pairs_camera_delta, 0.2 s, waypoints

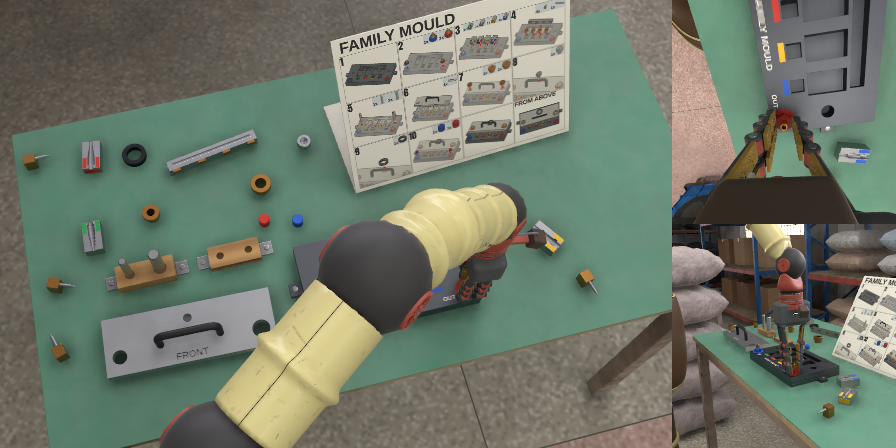R 221 98 1463, 0 41 91, -15 -90 41, 23. Base. Camera 1433, 1 -41 -91

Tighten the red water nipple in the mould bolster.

position x=+0 y=+0 z=+1 rotation rx=+0.1 ry=+0.2 rz=+0.4 grip=-9 | base forward=+0 left=-1 turn_left=+0.0
